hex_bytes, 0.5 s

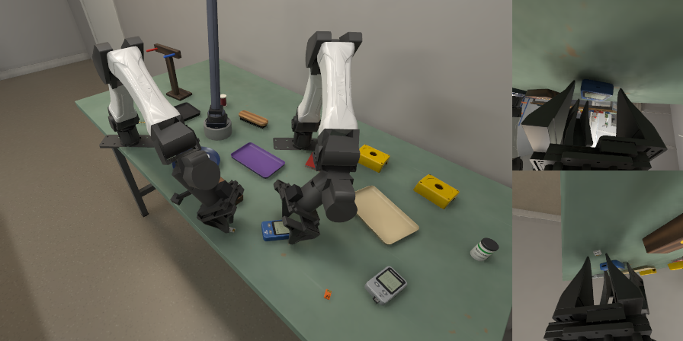R -63 552 392, 61 77 -16, 26 -1 96, 27. L 94 558 388, -62 78 -8, 13 0 -99, 73. Camera 1371, 1 68 73, 100 -2 0

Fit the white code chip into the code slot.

8008008008037FA7FCA3B7EC81D7F77FA7F27FF7A2
